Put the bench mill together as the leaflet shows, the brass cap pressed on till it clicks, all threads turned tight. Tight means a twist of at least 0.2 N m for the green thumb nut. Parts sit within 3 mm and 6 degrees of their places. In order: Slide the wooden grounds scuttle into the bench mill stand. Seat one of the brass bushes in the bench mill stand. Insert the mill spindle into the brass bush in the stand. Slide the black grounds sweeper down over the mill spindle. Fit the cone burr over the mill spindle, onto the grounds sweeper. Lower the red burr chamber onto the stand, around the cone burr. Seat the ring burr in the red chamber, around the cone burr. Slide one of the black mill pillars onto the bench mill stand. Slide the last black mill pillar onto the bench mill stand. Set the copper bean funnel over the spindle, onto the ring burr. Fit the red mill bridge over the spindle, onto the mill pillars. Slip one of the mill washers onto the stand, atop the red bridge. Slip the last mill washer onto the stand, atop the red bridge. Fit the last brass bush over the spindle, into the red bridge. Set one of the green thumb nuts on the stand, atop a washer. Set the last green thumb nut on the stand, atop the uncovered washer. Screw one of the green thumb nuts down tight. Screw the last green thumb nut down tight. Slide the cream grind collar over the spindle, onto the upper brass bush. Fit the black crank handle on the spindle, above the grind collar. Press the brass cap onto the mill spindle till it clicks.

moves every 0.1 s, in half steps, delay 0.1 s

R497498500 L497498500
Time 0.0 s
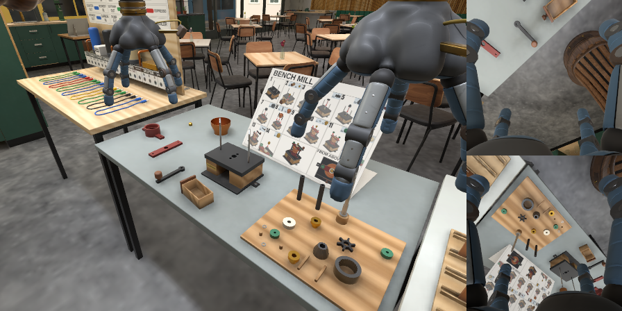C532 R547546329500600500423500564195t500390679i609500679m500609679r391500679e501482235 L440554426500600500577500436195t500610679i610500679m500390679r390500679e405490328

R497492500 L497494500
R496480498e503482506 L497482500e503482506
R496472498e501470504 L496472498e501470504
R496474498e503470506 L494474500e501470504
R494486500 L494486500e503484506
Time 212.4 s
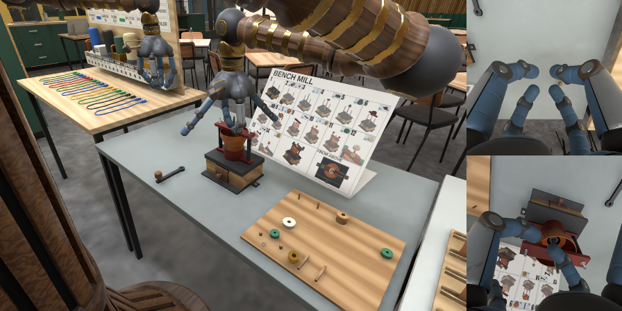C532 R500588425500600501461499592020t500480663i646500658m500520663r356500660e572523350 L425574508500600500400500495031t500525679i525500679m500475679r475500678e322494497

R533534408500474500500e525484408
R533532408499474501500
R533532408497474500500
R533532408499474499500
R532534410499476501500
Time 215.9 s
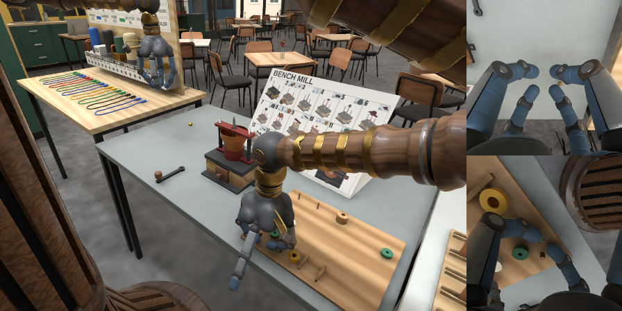C532 R518638365500600501415500553018t500481663i646500658m500519663r354500657e572518291 L426574508500600500400500495031t500525679i525500679m500475679r475500678e322495497

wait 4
R500502497
hold
hold
Rt500504500m500495500
hold
Rt500505500
Rt500501500m500499500
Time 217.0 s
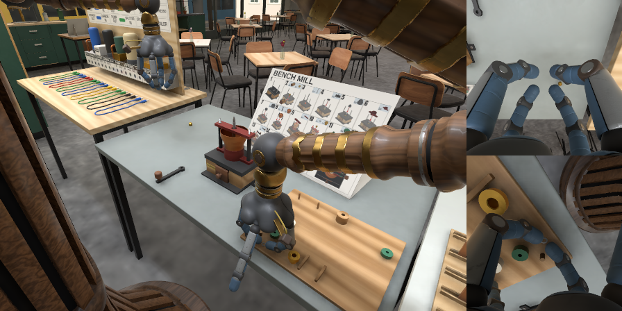C532 R518638365500600501415500553010t500485662i646500658m500515663r354500657e572518291 L426574508500600500400500495031t500525679i525500679m500475679r475500678e322495497

Rt500502499i499500501m500496498r503500503
Rt500503498i494500505m500495497r507500506
Ri491500507r507500506
Ri491500507r508500506
Rt500501500i492500506m500498499r508500506
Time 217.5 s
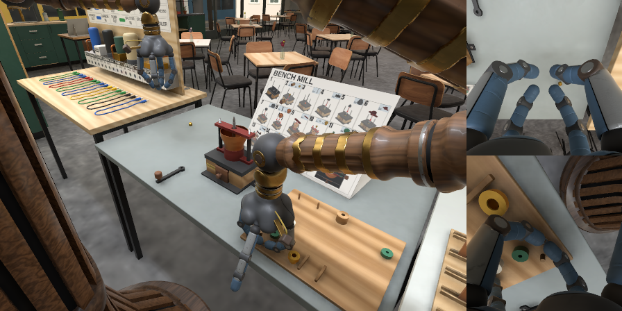C532 R519639365500600501415500553005t500487661i638500664m500512661r360500663e572518291 L426574508500600500400500495031t500525679i525500679m500475679r475500678e322495497

Ri492500506r508500506
Rt500502499i493500505m500497498r508500506
R499490499i494500503r508500506
R499468499i497500502r508500506
R500444506497502500500i497500502m500497499
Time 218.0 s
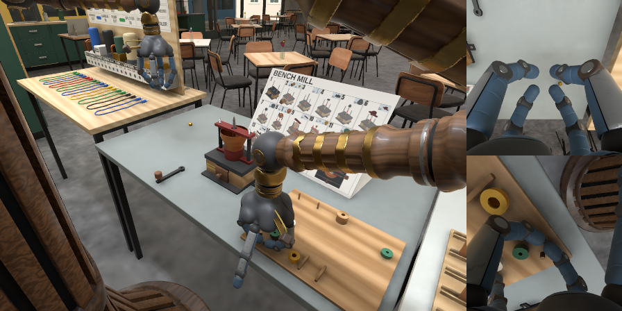C532 R519635365500600501415500553005t500487662i628500671m500512661r369500669e572516290 L426574508500600500400500495031t500525679i525500679m500475679r475500678e322495497

R498424518499506501500t500501499i498500501m500499499r500500499
R495418537500514500500i501500499m500498499r495500497
R495426558500522500500t500502499i502500499m500497498r496500497
R493438573500528500500i501500499r502500501
R494446583500532500500i498500501r503500502
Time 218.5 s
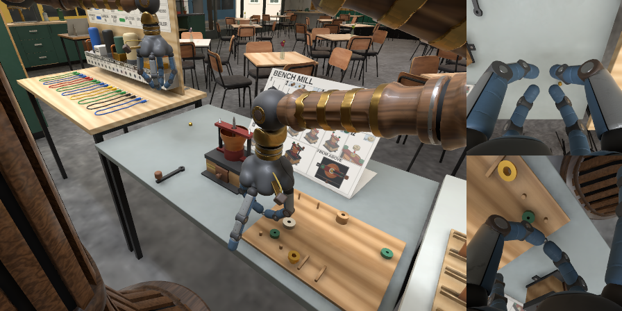C532 R518616378500600501425500566005t500488662i629500671m500512662r368500669e576513297 L425574508500600500400500495031t500525679i525500679m500475679r475500678e322495497

R494450586500534500500t500503498m500496498r504500503
R494450586500534500500i496500502r505500503
R494450586500534500500i495500502r503500502
R492450587500532500500
R492452587501532499500i497500501m500495497r501500500
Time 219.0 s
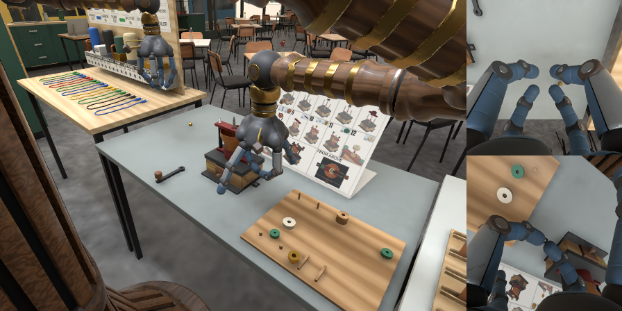C532 R516602401500600499449500586005t500488662i622500674m500512662r373500672e576522316 L426574508500600500400500495031t500525679i525500679m500475679r475500678e322495497

R495452588501534499500
R494450586503534500500
R494450586503534500500r503500502e493502585
R494452583501532499500r504500502
R496452582501532499500
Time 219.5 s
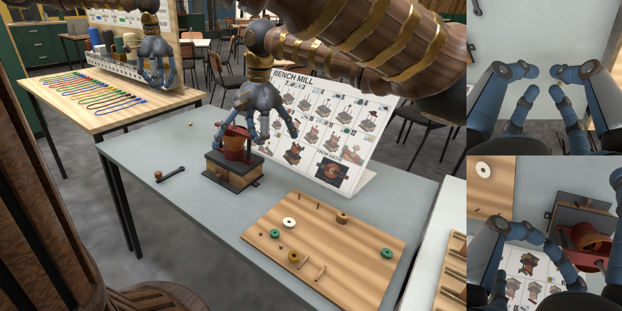C532 R515588426500600500479500598005t500488662i621500674m500512663r377500674e574524340 L425574508500600500400500495031t500525679i525500679m500475679r475500678e322494497

R496468568501526499500
R498496545503518500500
R499512523503510500500
R500508506
Rt500502499i501500500m500496497
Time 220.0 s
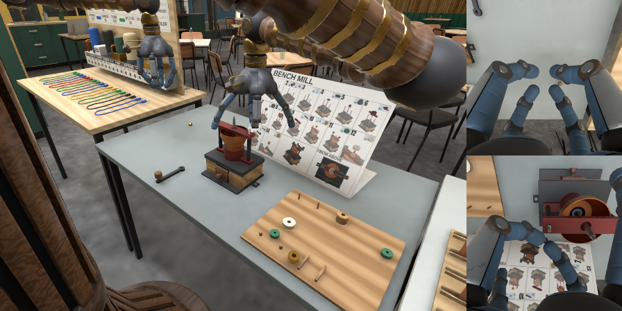C532 R514586437500600500494500600005t500488662i621500674m500512663r379500675e571526350 L425574508500600500400500495031t500525679i525500679m500475679r475500678e322494497

Rt500501499i504500498m500497497r496500498
Ri507500497r493500496
Ri507500496m500497498r492500496
Rt500502499i506500497m500498499r494500496
hold
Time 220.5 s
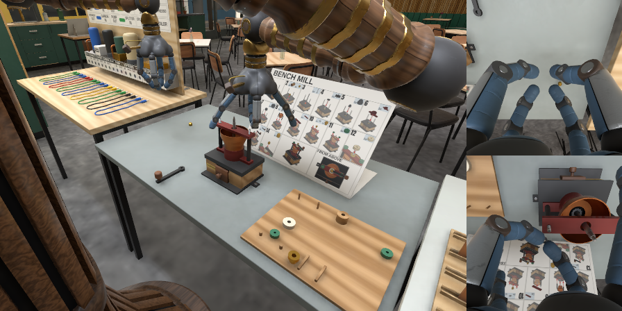C532 R514586437500600500494500600005t500487663i628500670m500511662r371500670e571526350 L425574508500600500400500495031t500525679i525500679m500475679r475500678e322494497

hold
R495504497
R487510498i501500499r498500499
R487512498
R492512500
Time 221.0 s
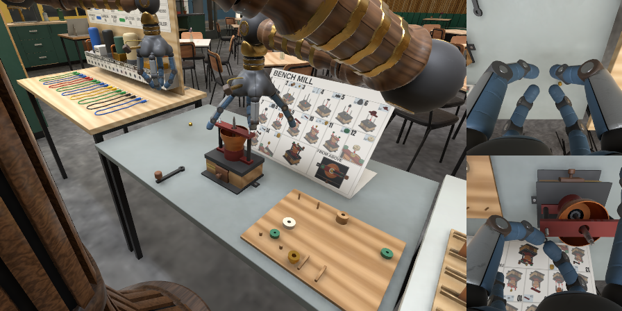C532 R512588437500600500494500600005t500487663i631500669m500512662r369500668e570527351 L425574508500600500400500495031t500525679i525500679m500475679r475500678e322494497

R496512498
R499510499
hold
R500500497
hold
R500500497
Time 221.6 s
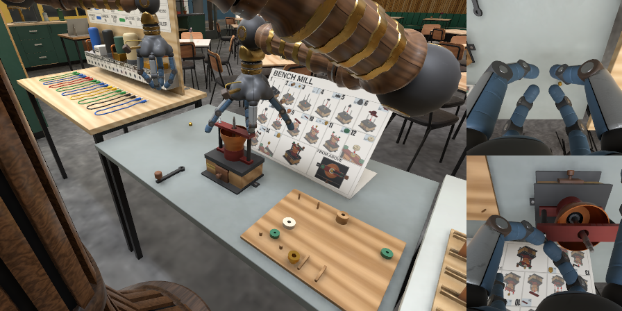C532 R512590438500600501494500600005t500487663i631500669m500512662r368500668e569528351 L425574508500600500400500495031t500525679i525500679m500475679r475500678e322494497

hold
R500506497
R500512497
R500514497
R500514497
R500508497
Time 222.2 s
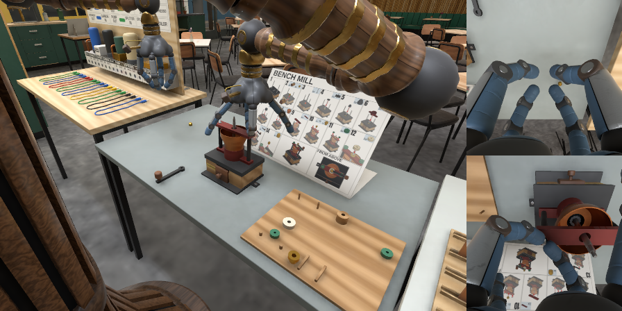C532 R512594438500600500494500600005t500487663i631500669m500512662r368500668e569530350 L425574508500600500400500495031t500525679i525500679m500475679r475500678e322494497

hold
hold
Rt500501499m500499499
Rt500500499m500500501
Rt500499500m500501500
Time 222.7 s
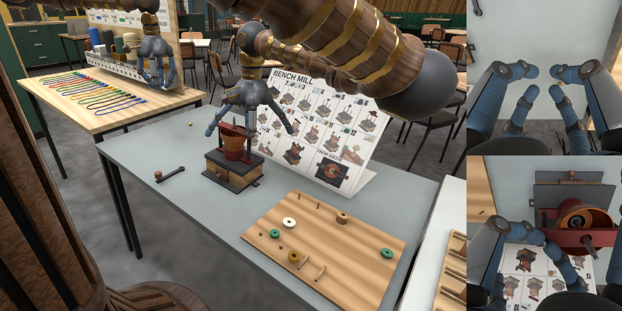C532 R512594438500600500494500600005t500487663i631500669m500512662r368500668e569530350 L425574508500600500400500495031t500525679i525500679m500475679r475500678e322494497

Rt500498500m500502500
Rt500497500m500503499
Rt500495500i504500497m500506500r496500497
Rt500495500i509500494m500506500r491500494
Ri511500492m500505501r489500492
Ri510500493r491500493
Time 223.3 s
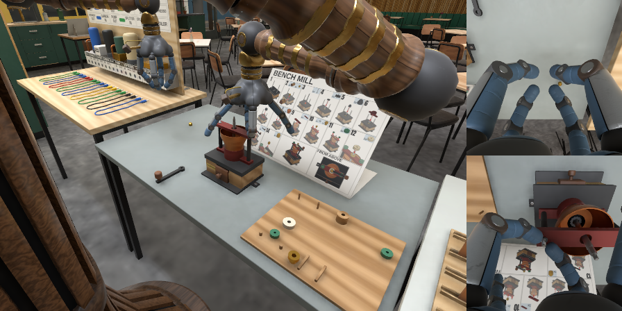C532 R512594438500600501494500600017t500481663i637500665m500518662r362500664e569530350 L425574508500600500400500495031t500525679i525500679m500475679r475500678e322494497

Ri506500495r495500495
R500486497i504500497r496500497e505488506
R500464497i502500498
R502444487500502500500
R509430471500506500500e526450493
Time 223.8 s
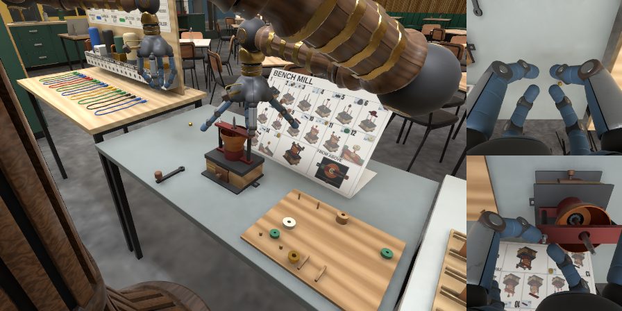C532 R512589437500600501494499600019t500481663i645500658m500519663r354500658e570527351 L425574508500600500400500495031t500525679i525500679m500475679r475500678e322494497

R516448448500510500500e536440468
R523496423499514501500e525476432
R526532409499518501500e509514406
R526546407499518501500e500526395
R526550409499518501500e494524395
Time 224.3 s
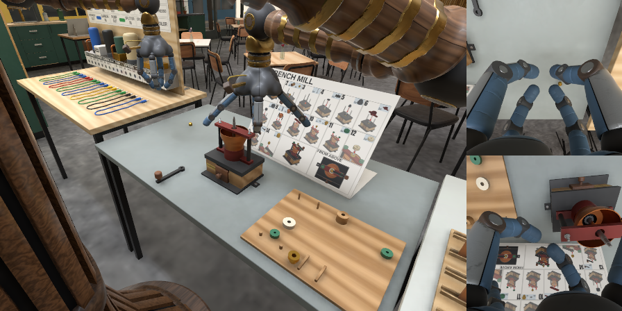C532 R517585420500600501507499600019t500481663i646500658m500519663r354500658e575522330 L426574508500600500400500495031t500525679i525500679m500475679r475500678e322494497

R526550412500518500500
R523548412500518500500
R525548411497516500500
R526548412497516500500
R526548412500518500500
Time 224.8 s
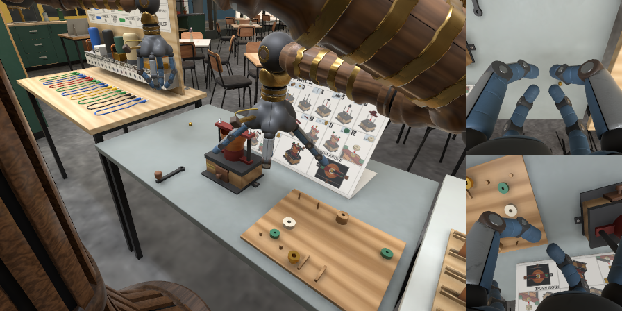C532 R524599396500600500523500597019t500481663i646500658m500519663r354500658e571527300 L425574508500600500400500495031t500525679i525500679m500475679r475500678e322494497

R525548411500518500500e470492395
R526550409500518500500
R526550412500518500500
R525548414499518501500
R525546414497516500500
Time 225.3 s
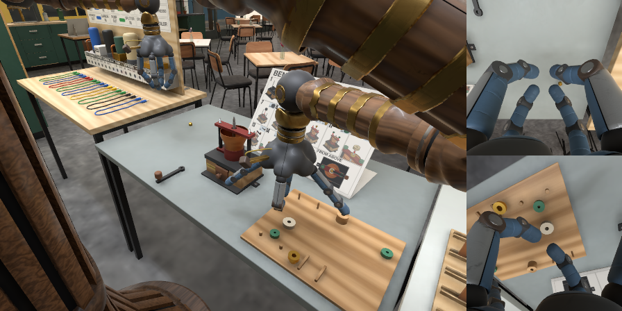C532 R531613372500600501540499592019t500481663i646500658m500519663r354500658e560524271 L426574508500600500400500495031t500525679i525500679m500475679r475500678e322495497

R525548414499516499500
R521542422500516500500
R518534436500514500500
R511522458500508500500
R505508482
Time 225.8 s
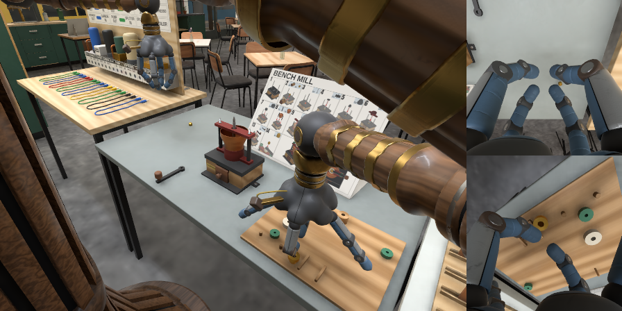C532 R537625352500600500552500585019t500481663i646500658m500519663r354500658e548520253 L426574508500600500400500495031t500525679i525500679m500475679r475500678e322495497

hold
hold
hold
hold
hold
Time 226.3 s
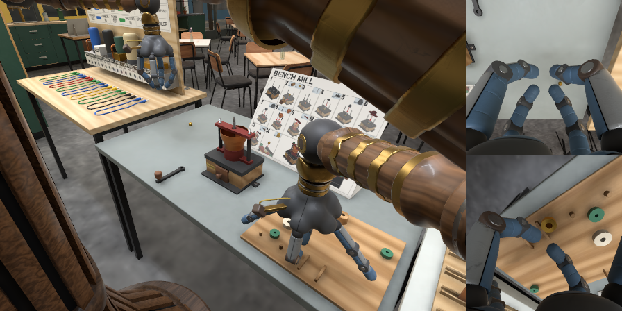C532 R538625351500600500553500585019t500481663i646500658m500519663r354500658e548520253 L426574508500600500400500495031t500525679i525500679m500475679r475500678e322495497

hold
R497500500
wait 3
Rt500494500m500506500
Rt500490500m500510500
hold
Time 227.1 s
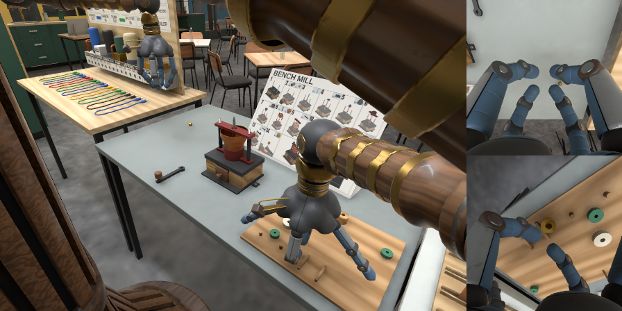C532 R537625351500600500553500585025t500478663i646500658m500522662r354500658e548520253 L426574508500600500400500495031t500525679i525500679m500475679r475500678e322494497

hold
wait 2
Rm500501500
hold
hold
R493510504
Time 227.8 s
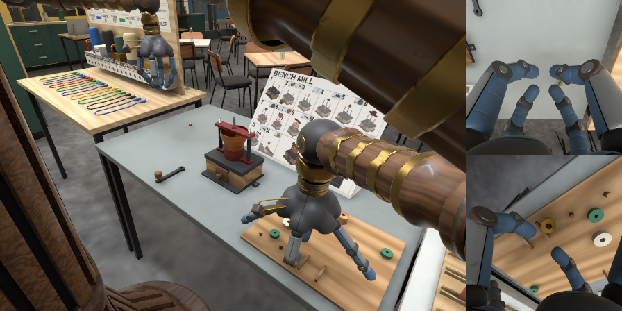C532 R538625351500600500553500585040t500471663i646500658m500530663r354500658e548520253 L426574508500600500400500495031t500525679i525500679m500475679r475500678e322494497

R487524509
R488534508
R496538501
R497532497
R499524499
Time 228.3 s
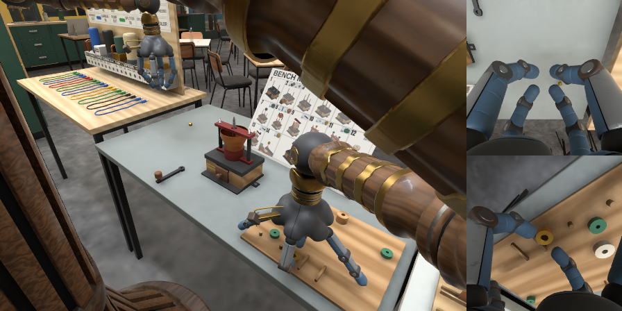C532 R536634353500600500553500585040t500471663i646500658m500530663r354500658e547526256 L426574508500600500400500495031t500525679i525500679m500475679r475500678e322494497

R499512499
hold
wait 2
Rt500505500m500495500
hold
Rt500505500
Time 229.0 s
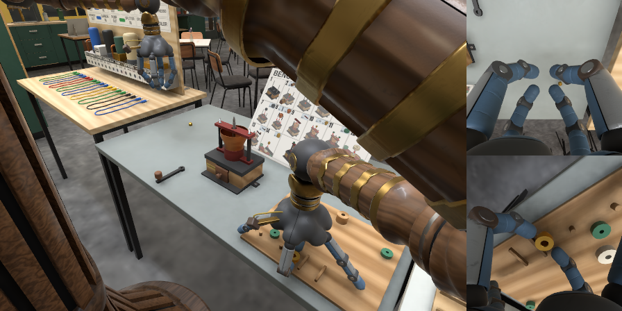C532 R535635353500600500553500585035t500473663i646500658m500528663r354500658e547527256 L426574508500600500400500495031t500525679i525500679m500475679r475500678e322494497

Rt500504500m500495500
Rt500504500m500495500
Rt500504500m500495500
Rt500499500m500498500
Rt500503497i498500502m500495496r502500502
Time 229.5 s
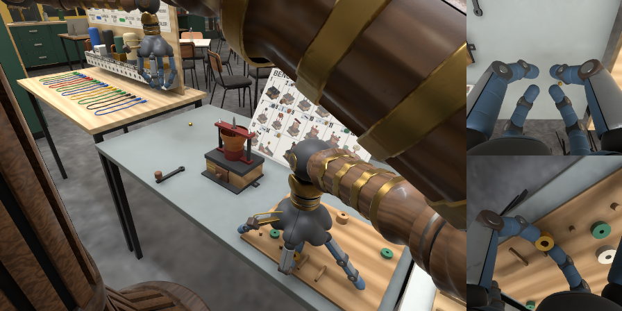C532 R535635353500600500553500585024t500478663i646500658m500522663r354500658e547527256 L426574508500600500400500495031t500525679i525500679m500475679r475500678e322494497

Rt500507495i493500506m500490492r506500505
Rt500510494i492500506m500486490r507500506
Ri492500506r508500506
Ri492500506r508500506
Ri492500505r508500506
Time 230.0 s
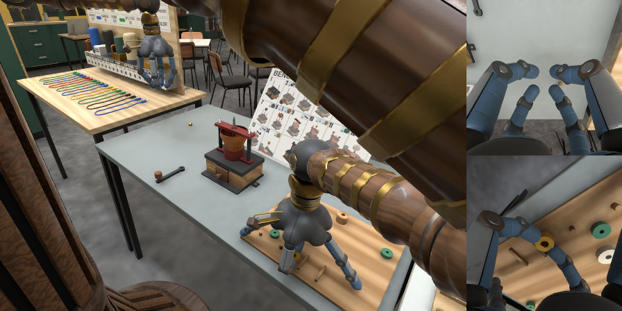C532 R535635353500600500553500585022t500480662i637500665m500521661r362500664e547527256 L426574508500600500400500495031t500525679i525500679m500475679r475500678e322494497

Ri492500505r508500505
Ri492500505r508500505
R500486500i492500505r508500505
R500464500i492500505r508500505
R493448517500498500500i491500504r508500504
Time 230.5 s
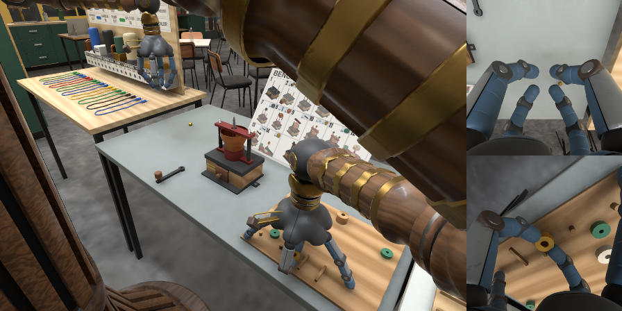C532 R536633353500600500553500585022t500480662i625500672m500521661r374500672e547525256 L426574508500600500400500495031t500525679i525500679m500475679r475500678e322494497

R482442546500492500500i493500504r505500502
R472442571500486500500i494500503r503500501
R470446583500484500500t500509494m499488493r504500502
R470450586500486500500
R468452587500484500500
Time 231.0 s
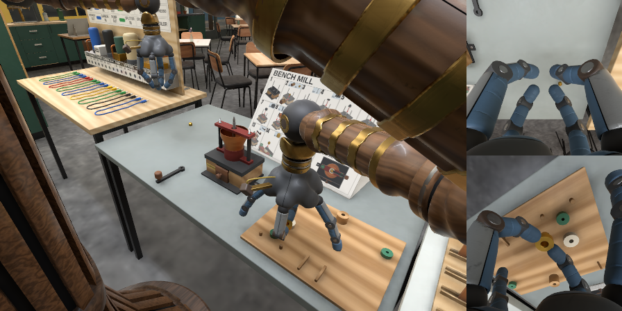C532 R530618369500600500544500590021t500480662i616500677m500521662r382500676e558529273 L426574508500600500400500495031t500525679i525500679m500475679r475500678e322494497

R467452586500484500500
R468452585500484500500
R468452585500484500500m500487491
R468452585501484499500
R468452585501486499500e525502615
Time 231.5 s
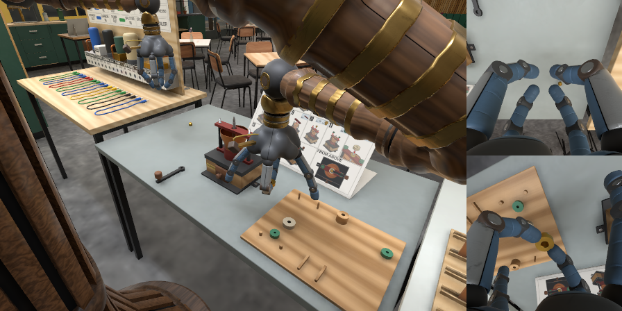C532 R521605393500600500530500595021t500480662i615500677m500521662r384500677e567534302 L426574508500600500400500495031t500525679i525500679m500475679r475500678e322494497

R468450585500486500500
R468450585500484500500
R468452585503484500500
R468452585503484500500e508478611
R470452583503484500500e518440619
